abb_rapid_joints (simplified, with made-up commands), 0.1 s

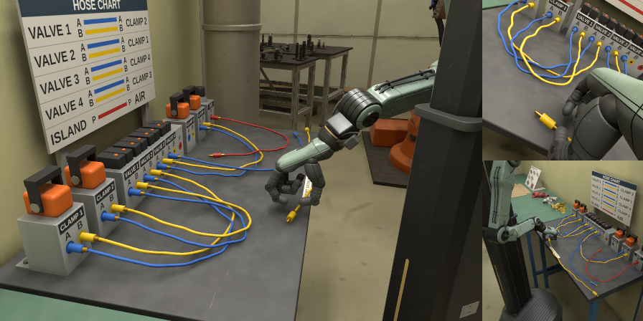R joints -94 -33 115 -21 -49 52, 94 274 23, -14 10 -99, 58 82 0, 12, tips 22 35 128, 23 78 131, 7 53 89, -13 48 80. Torso joints 830. Base. Camera -587 653 462, 86 -32 -39, -35 -94 0
MoveAbsJ [-94.0,-33.1,114.7,-21.5,-48.7,52.0], v10, fine, tool0;
g_MoveTo 11.7;
Set_thumb [22.1,34.6,128.3];
Set_index [23.4,78.0,131.0];
Set_middle [7.5,52.8,89.1];
Set_ring [-13.4,48.4,79.7];
Set_torso [830.1];
Set_base [0.0,0.0,0.0];

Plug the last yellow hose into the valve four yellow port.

MoveAbsJ [-98.2,-31.6,111.7,-25.0,-49.0,58.4], v200, fine, tool0;
g_MoveTo 12.1;
Set_thumb [22.0,34.5,128.3];
Set_index [23.3,77.6,130.9];
Set_middle [7.4,52.9,89.4];
Set_ring [-13.4,48.5,79.4];
